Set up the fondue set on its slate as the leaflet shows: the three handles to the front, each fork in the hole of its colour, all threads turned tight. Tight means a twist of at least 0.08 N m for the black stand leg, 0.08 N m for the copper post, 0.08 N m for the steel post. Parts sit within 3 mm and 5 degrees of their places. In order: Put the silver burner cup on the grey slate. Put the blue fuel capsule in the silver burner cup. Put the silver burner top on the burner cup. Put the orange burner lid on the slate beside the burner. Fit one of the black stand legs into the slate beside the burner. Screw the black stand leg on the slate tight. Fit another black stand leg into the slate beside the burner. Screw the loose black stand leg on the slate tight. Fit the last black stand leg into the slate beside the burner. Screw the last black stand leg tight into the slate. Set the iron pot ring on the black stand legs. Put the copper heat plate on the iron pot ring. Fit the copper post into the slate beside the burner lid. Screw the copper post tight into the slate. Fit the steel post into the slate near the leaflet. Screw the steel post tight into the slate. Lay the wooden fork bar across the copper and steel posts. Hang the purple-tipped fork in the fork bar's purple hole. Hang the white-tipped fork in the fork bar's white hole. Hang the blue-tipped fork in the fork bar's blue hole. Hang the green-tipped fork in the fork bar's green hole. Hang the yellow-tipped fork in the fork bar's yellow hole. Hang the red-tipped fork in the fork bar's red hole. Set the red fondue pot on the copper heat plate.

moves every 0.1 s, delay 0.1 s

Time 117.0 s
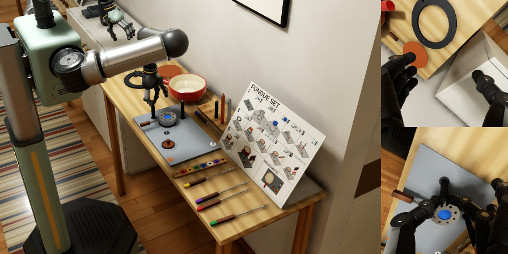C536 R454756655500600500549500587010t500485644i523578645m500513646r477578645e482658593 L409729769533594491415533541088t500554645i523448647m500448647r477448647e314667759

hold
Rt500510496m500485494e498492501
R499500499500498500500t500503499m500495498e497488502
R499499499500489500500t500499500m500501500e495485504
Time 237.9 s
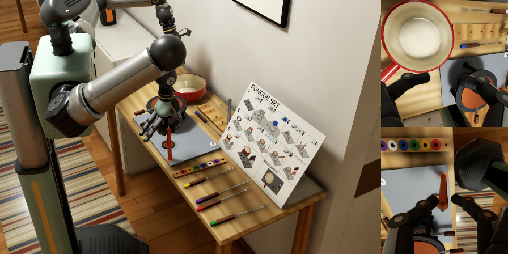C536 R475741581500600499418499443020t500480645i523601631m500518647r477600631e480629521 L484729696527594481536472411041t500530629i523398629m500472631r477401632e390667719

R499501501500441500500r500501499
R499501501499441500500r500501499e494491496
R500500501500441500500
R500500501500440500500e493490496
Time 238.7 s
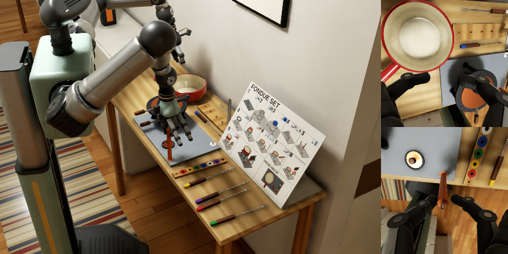C536 R475741581500600500572500431021t500480645i523602629m500518647r477601631e473620526 L484729696527594481536472411041t500530629i523398629m500472631r477401632e390667719

R499501502499455500500
R499500502500469500500r500503497
R499500501500484500500
hold
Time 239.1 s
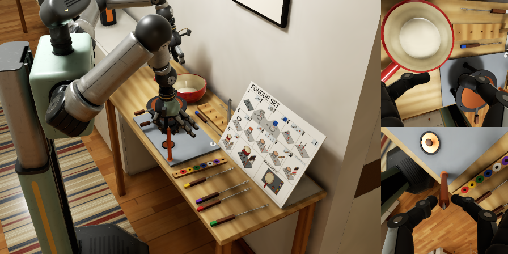C536 R476741582500600500599500483021t500480645i523602629m500518647r477601631e470617528 L484729696527594481536472411041t500530629i523398629m500472631r477401632e390667719

hold
hold
R499500502t500504500m500496500r500502498
R499499502t500505500m500495500
Rt500505500m500495500
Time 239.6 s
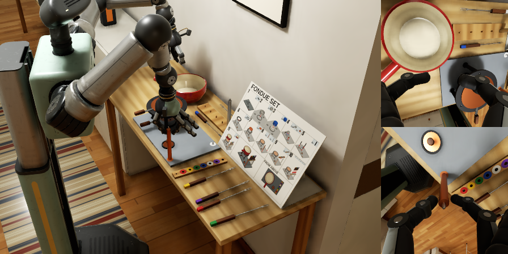C536 R476741582500600500599500485018t500481645i523602629m500517647r477600631e470617528 L484729696527594481536472411041t500530629i523398629m500472631r477401632e390667719

R499500501500502500500t500503499m500495498r500502498
R499500501500511500500t500507497i500496504m500489495r500500499
R499500501500523500500t500511495i500494505m500483492r500496503
R499500501500539500500i500494505m500484493r500494505e506506487
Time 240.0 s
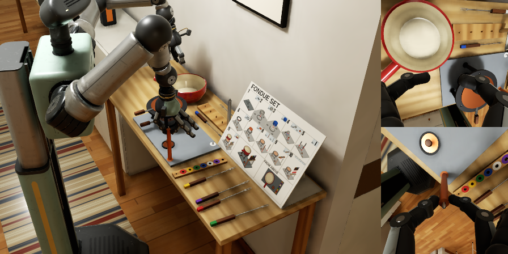C536 R476741582499600500596500474012t500484645i523601630m500513646r477598633e470617528 L484729696527594481536472411041t500530629i523398629m500472631r477401632e390667719

R499500501500552500500t500512495i500494505m500483493r500495504
R499500501500557500500i500494505m500483492r500497502e509509484
R499500501500558500500i500493505r500497502
R499500501500558500500
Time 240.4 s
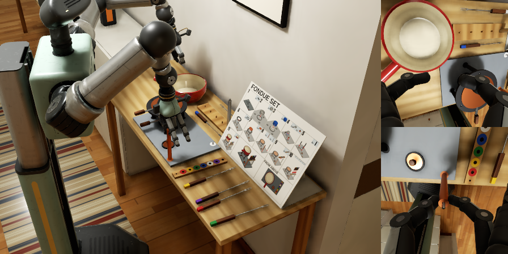C536 R475741582499600500560500420010t500484645i523595636m500512646r477592638e473621525 L484729696527594481536472411041t500530629i523398629m500472631r477401632e390667719

R499500500500560500500r500497502e509509485
R499500500500559500500i500495503r500497502
R499500500500558500500
R499500500500559500500i500495503m500484493e508510486
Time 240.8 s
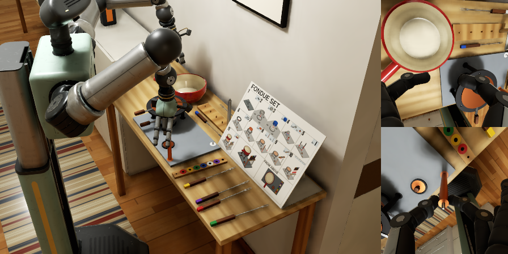C536 R475741582500600500467500406010t500484645i523588640m500512646r477588641e477625523 L484729696527594481536472411041t500530629i523398629m500472631r477401632e390667719

R499500500499560500500
R499500500499560500500
R499500500500559500500i500498501e507510486
R499500500500558500500
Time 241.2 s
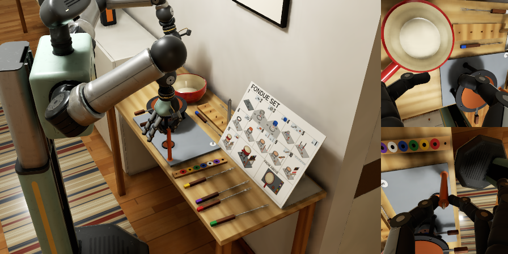C536 R475741582500600500406500467011t500484645i523584643m500512646r477587641e480629521 L484729696527594481536472411041t500530629i523398629m500472631r477401632e390667719

R499500500500558501500e506510487
R499500499500558501500i500498501
R499500499500559500500
R499500500499559500500e505510489
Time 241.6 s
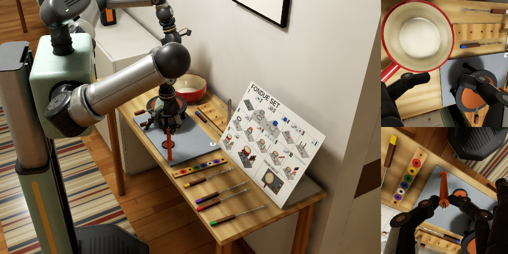C536 R475741582500600501414499551011t500484644i523583643m500513646r477587641e483633519 L484729696527594481536472411041t500530629i523398629m500472631r477401632e390667719

R498500500499559501500
R498500500500559500500t500510496i500498501m500484493e505509488
R498500500500558500500m500485493
R498500500500559500500e505511488
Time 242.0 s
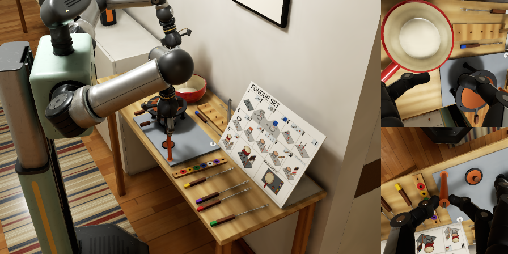C536 R476741582500600500474500597010t500485644i523582644m500513646r477587641e485637519 L484729696527594481536472411041t500530629i523398629m500472631r477401632e390667719

R498500500500556501500
R498500500500546501500e502507489
R498500501500532500500
R498500501499516500500
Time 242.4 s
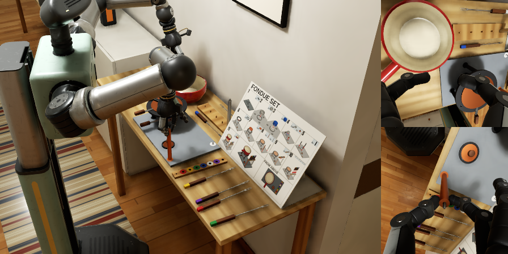C536 R476741582499600500552500586011t500485644i523580644m500513646r477587641e487641517 L484729696527594481536472411041t500530629i523398629m500472631r477401632e390667719

hold
R499500501500501500500
hold
Rm500483493
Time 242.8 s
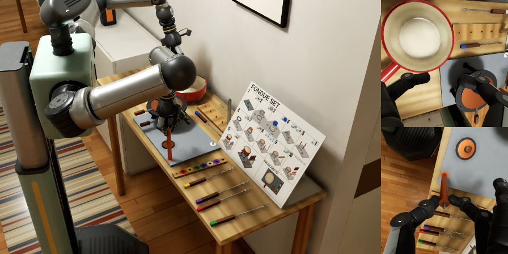C536 R476741582499600500564500577011t500485644i523580644m500513646r477587641e487642518 L484729696527594481536472411041t500530629i523398629m500472631r477401632e390667719

Rt500508497m500487495
Rt500503499m500496499
R498499501500498500500t500499500m500501500
R498499501500489500500
R499500501500477500500t500499500
R499500501500461499500t500499500m500500499
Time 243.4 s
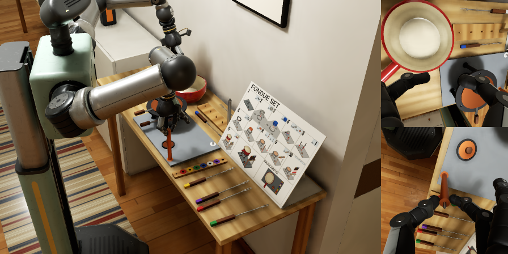C536 R476741582499600500561500579013t500484645i523580644m500515647r477587641e487641517 L484729696527594481536472411041t500530629i523398629m500472631r477401632e390667719

R498500501500448499500t500497500m500502500e496492493
R497501501499443500500t500498500
R498501501499443500500m500501500e496491494
R499501502500443500500
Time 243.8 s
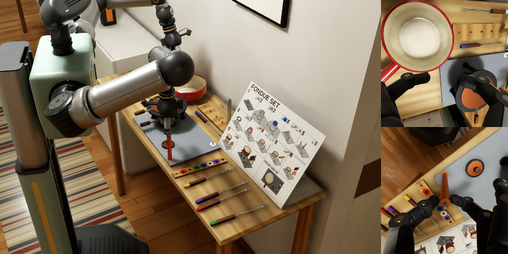C536 R475741582500600500492500600018t500482645i523580644m500517646r477587641e485638518 L484729696527594481536472411041t500530629i523398629m500472631r477401632e390667719

R499500501500442499500t500499500i500510494m500501500r500507495
R499500500500441499500i500516490r500511492e495491492
R499500500500442500500i500517489r500511491
R498500501500443500500t500499500i500512491m500501500r500508494e495491493
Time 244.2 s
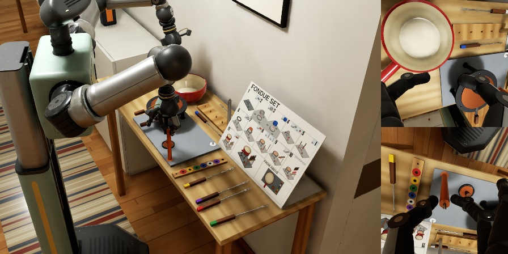C536 R475741582500600500425500567019t500481645i523584642m500517646r477590639e483634519 L484729696527594481536472411041t500530629i523398629m500472631r477401632e390667719

R498501501500442500500i500508493r500506495
R499501501500442499500
R499501500500442499500i500504497r500502498e494491494
R499500501500442499500r500501499
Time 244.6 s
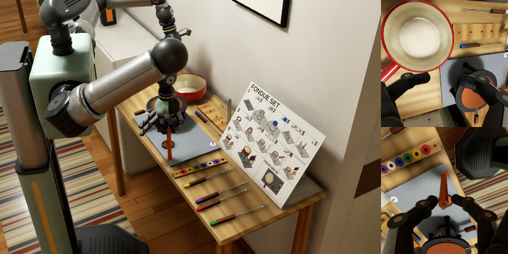C536 R475741582500600500403500476020t500480645i523600631m500518646r477601630e481630521 L484729696527594481536472411041t500530629i523398629m500472631r477401632e390667719

R499500501500443500500
R499500501500443500500r500503497e494491495
R500501501500443499500r500503497
R499500501500443499500
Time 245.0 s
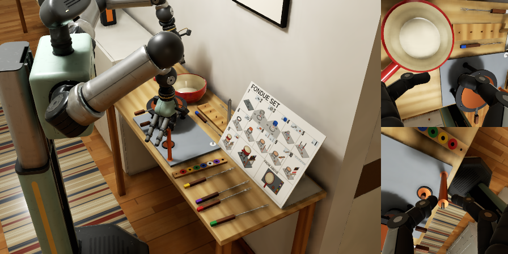C536 R475741581499600500456500410021t500480645i523603629m500518646r477601631e478625522 L484729696527594481536472411041t500530629i523398629m500472631r477401632e390667719

R499500501500441500500e494492496
R500500501500441500500
R500501502500442499500
R499501502500443499500e493491499
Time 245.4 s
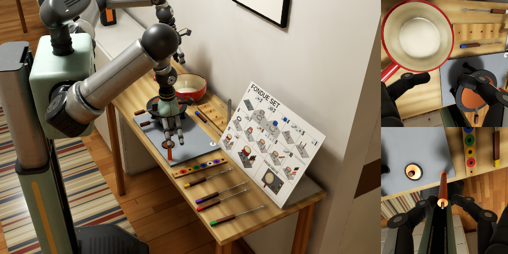C536 R475741581499600500530500405021t500480645i523602629m500518646r477601631e474621524 L484729696527594481536472411041t500530629i523398629m500472631r477401632e390667719

R499501501500444499500
R499500501500455500500
R499500501500469500500
R499500501500484500500
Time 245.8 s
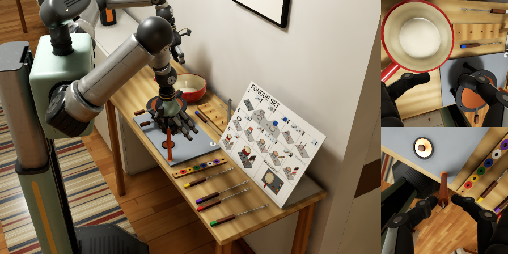C536 R476741582500600500593501464021t500480645i523602629m500518646r477601631e471618527 L484729696527594481536472411041t500530629i523398629m500472631r477401632e390667719

R499501501
hold
hold
Rt500502500m500499500r500502498
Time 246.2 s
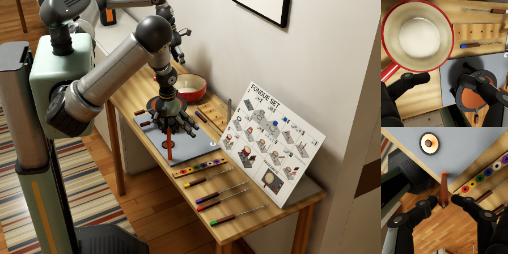C536 R476741582499600500598501478021t500480645i523602629m500518646r477601631e471617527 L484729696527594481536472411041t500530629i523398629m500472631r477401632e390667719

R498502501499500499500t500505500m500495500
hold
R499500502500502500500t500502500m500498500
R499499501500511500500t500504498m500494497r500502498
R499500501500523500500t500509496i500496503m500486494r500499501
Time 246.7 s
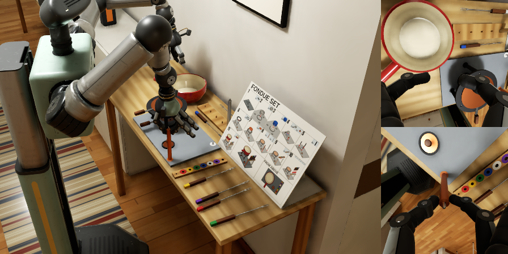C536 R475741582500600500597500477014t500483645i523602629m500515647r477600632e471618528 L484729696527594481536472411041t500530629i523398629m500472631r477401632e390667719

R499501501500539500500t500508496i500492506m500489495r500495504e506505488
R499500501500552500500t500509496m500487495r500493505
R499500501500557500500t500511496i500494505m500485494r500493505
R499500501500559500500t500513494i500493504m500483492r500493505e510510484
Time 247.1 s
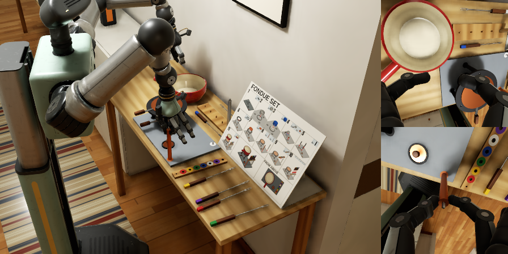C536 R475741582500600500572500430011t500484644i523596634m500512645r477595635e473620526 L484729696527594481536472411041t500530629i523398629m500472631r477401632e390667719

R499500501500559500500t500515494i500493504m500481491r500493504
R499500501500558499500t500517492i500493504m500479489r500493504
R499500501500558499500t500517493i500493504r500495503e508509486
R499500500500558500500m500478489r500494503
